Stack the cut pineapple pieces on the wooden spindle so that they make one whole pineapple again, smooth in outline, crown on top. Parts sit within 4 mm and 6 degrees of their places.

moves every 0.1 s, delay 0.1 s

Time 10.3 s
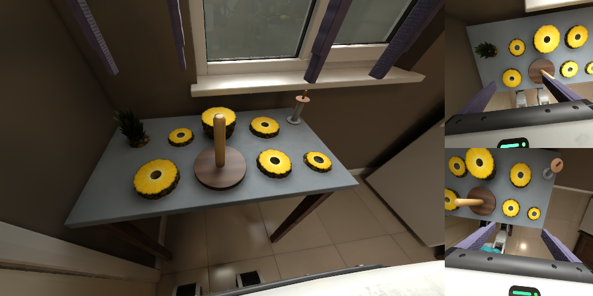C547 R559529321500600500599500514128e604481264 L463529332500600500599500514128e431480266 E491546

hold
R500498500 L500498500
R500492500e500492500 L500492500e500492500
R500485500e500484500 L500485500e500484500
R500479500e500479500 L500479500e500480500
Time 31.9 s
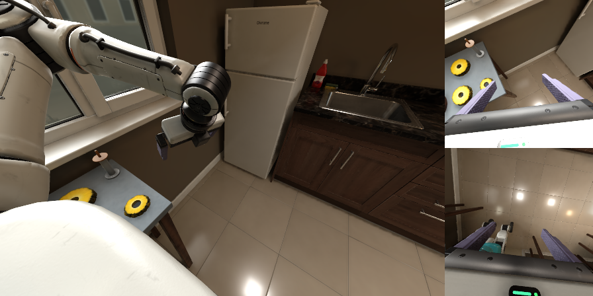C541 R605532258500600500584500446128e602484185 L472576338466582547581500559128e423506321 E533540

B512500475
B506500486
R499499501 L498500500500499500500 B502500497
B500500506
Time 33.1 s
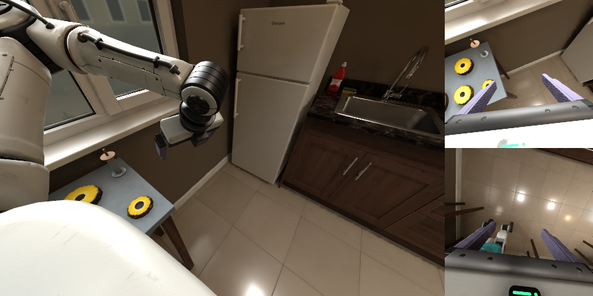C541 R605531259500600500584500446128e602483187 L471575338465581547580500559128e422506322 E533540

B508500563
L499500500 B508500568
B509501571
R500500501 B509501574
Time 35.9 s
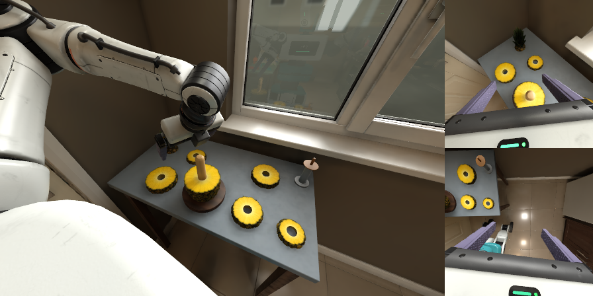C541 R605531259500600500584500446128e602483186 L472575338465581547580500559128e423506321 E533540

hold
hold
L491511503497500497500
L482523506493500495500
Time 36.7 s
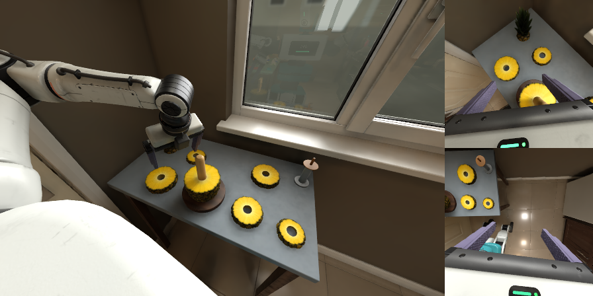C541 R605531259500600500584500446128e602483186 L458593342478593530580500559128e399525315 E533540

L470538509488500491500
L470538509488500491500
L469538509488500491500
L470536509489500491500
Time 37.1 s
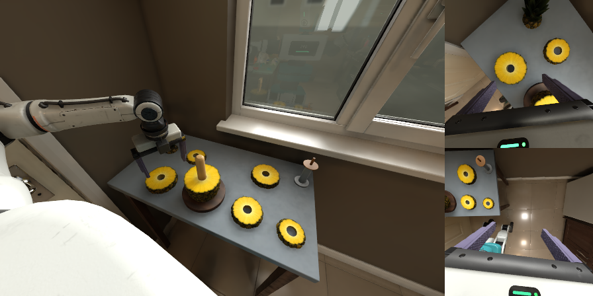C541 R605531259500600500584500446128e602483186 L445610346491599511580500559128e385540302 E533540

L475530508491500493500
L482523506493501495500
L490512503496501497500
L497503501
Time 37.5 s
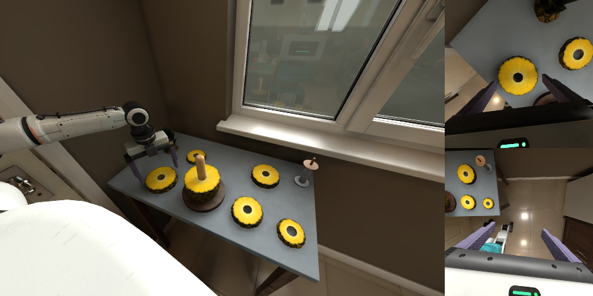C541 R605531259500600500584500446128e602483186 L436620349500600500581500559128e382543298 E533540

hold
hold
hold
hold
L500507499
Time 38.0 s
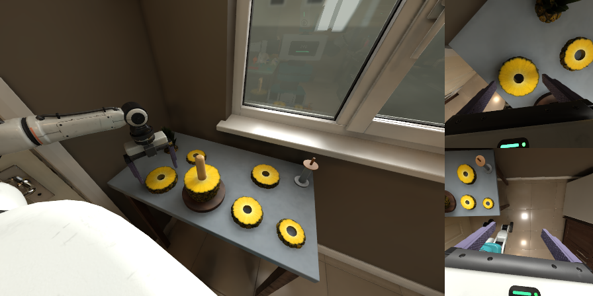C541 R605531259500600500584500446128e602483186 L437620349500600500581500559128e382543298 E533540

L501515498500499500500
L500516499
L499513501
L499511502
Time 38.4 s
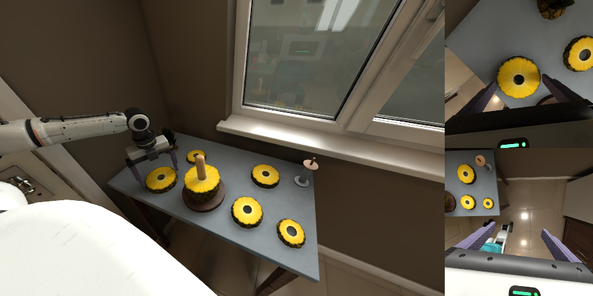C541 R605531259500600500584500446128e602483186 L437626349500600500580500559128e383542299 E533540

L499510501
hold
hold
hold
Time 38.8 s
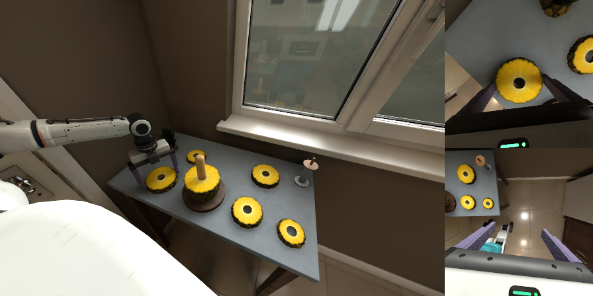C541 R605531259500600500584500446128e602483186 L436629349500600500580500559128e383542300 E533540

hold
L500500500500500500496
hold
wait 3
L500500500500500500496
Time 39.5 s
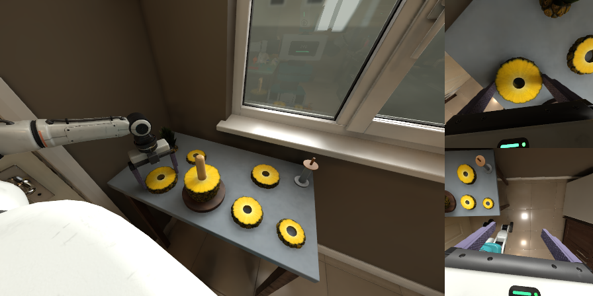C541 R605531259500600500584500446128e602483186 L436629349500600500580500559124e383542299 E533540

hold
L500500500500500501496
hold
L500500500500500500496
hold
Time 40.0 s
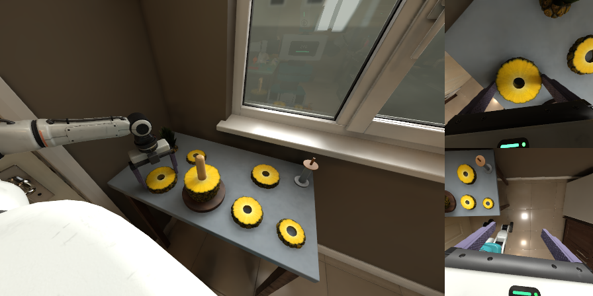C541 R605531259500600500584500446128e602483186 L436629349499600500581500559122e383542300 E533540

L500500500500500500496
hold
L500500500500500500506
hold
L500500500500500500506
hold
L501499500
L502490500500500500506
L504477499
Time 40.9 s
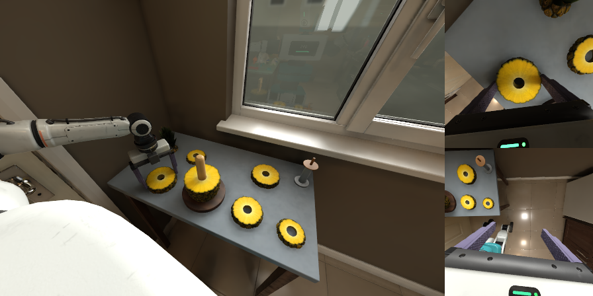C541 R605531259500600500584500446128e602483186 L436628349499600500581500559119e383542300 E533540

L511466497
L518458494
L522453494
L523452493
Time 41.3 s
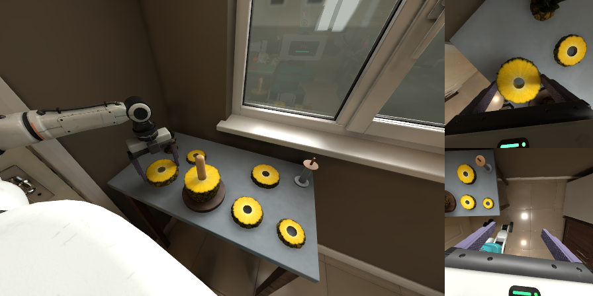C541 R605531259500600500584500446128e602483186 L443610347499600500580500559119e384540301 E533540

L523452493
L522452493
L523452493
L524453493
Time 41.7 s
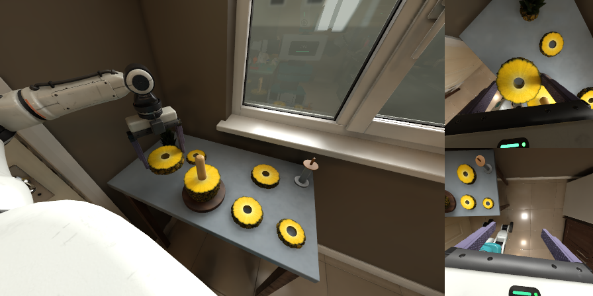C541 R605531259500600500584500446128e602483186 L453589344499600500581500559119e389534307 E533540

L530459491
L538468488
L545482486
L548493485
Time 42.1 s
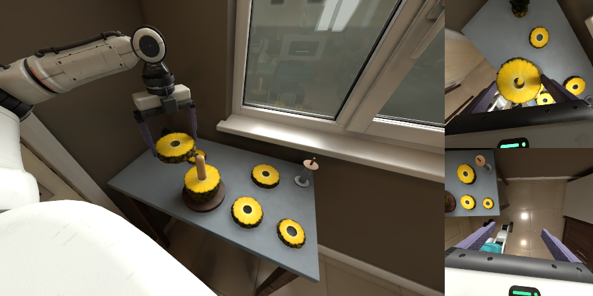C541 R605531259500600500584500446128e602483186 L467576340499600500580500559119e397527313 E533540

L542498487
L532499490
L517500494
hold
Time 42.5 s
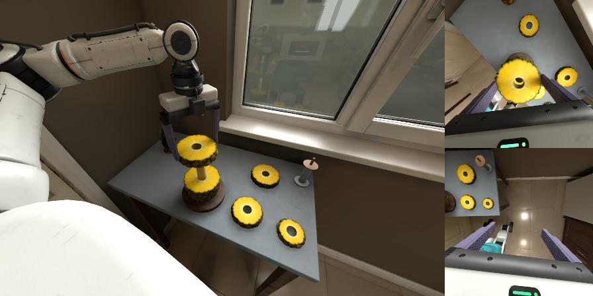C541 R605531259500600500584500446128e602483186 L483575334499600500581501559119e410519321 E533540

hold
hold
L500506500
L500512499
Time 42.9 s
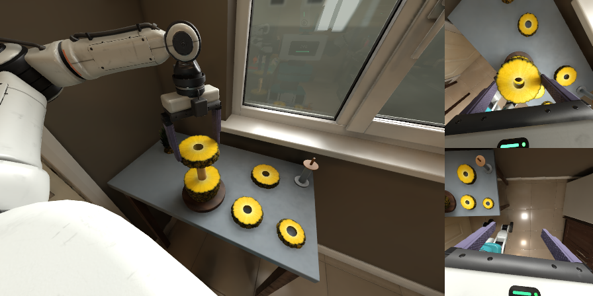C541 R605531259500600500584500446128e602483186 L483575334500600500581500559119e410519321 E533540

L499513499499501499500
L499513500e498502499
L500514500500500500500
L500518500
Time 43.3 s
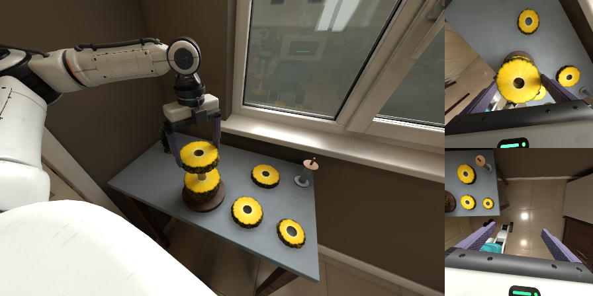C541 R605531259500600500584500446128e602483186 L483582334500600499581500559119e409521321 E533540

L500528500
L500536500
L500539500
L500536499
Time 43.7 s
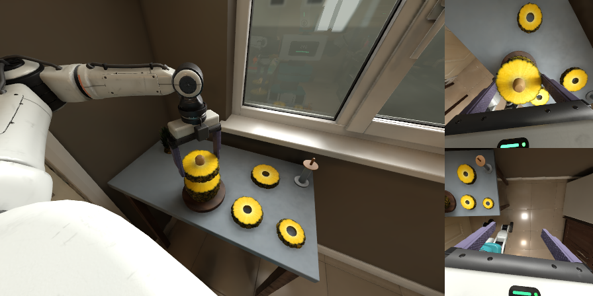C541 R605532259500600500584500446128e602483186 L483596334500600500581500559120e409526322 E533540

L500528499
L500517500
L500508500499500500506
L500504500
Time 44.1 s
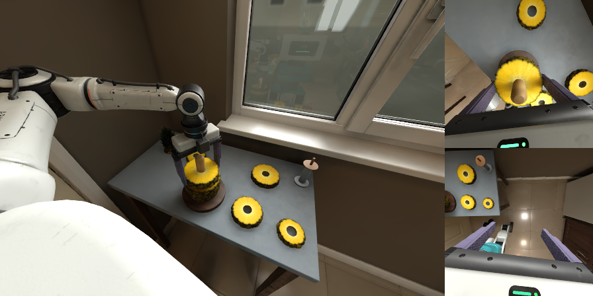C541 R605532259500600500584500446128e602483186 L483604334500600500581500559120e409529323 E533540

hold
hold
hold
hold
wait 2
